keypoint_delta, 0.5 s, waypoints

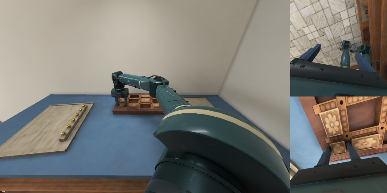R -170 416 610, 0 100 -1, 100 0 -1, 50. L -379 318 -179, -1 100 0, 54 1 84, 110. Base. Head -57 30. Camera 466, 0 50 87, 100 0 0

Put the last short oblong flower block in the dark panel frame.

R507475499483499500517499500 L500500500 E501500
